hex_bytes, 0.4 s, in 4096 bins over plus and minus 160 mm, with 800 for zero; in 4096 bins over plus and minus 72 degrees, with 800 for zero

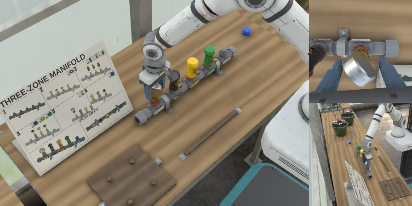R 0 1097 909, 1 100 0, -67 1 -75, 62. Base. Camera 1228, 0 79 61, 100 0 0

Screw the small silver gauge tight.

7FF7FC80280880369F70A800800800
